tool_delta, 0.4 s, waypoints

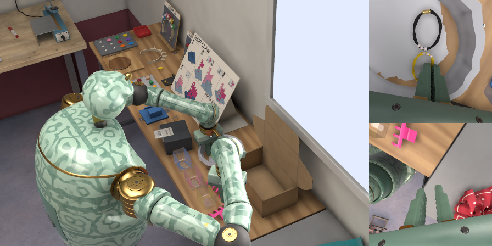R 42 1255 1116, -1 100 0, 93 1 -36, 16. L -8 1465 1563, 0 100 1, -92 0 -39, 2. Base. Camera 1479, -5 64 77, 100 8 0

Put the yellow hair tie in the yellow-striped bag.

R500500501500500501500 L500500470500500500499 B500500500
